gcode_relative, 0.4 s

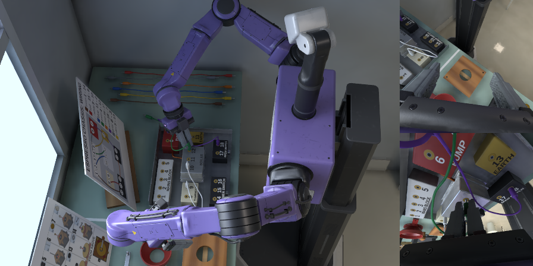R 412 -57 103, -33 33 -89, -71 -71 0, 10. L 361 323 249, -59 -39 -71, -55 83 0, 94. Base. Camera 164 906 1624, 11 -55 -83, -99 -15 -3

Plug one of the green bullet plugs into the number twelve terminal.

T1 G91 G1 X0.1 Y-0.6 Z-5.2 A0.0 B0.0 C0.0 S0.4
